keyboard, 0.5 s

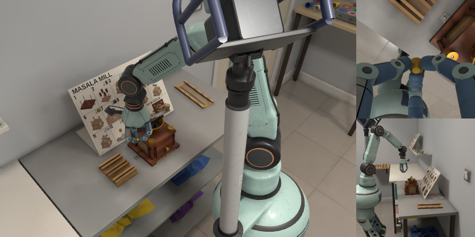R -129 838 791, -1 100 0, 60 1 80, 12, tips 0 -14 146, 14 8 146, -11 6 146. Base. Camera 1049, 1 68 73, 100 -2 0

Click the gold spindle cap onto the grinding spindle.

> d30 r10 w107 q16 x12
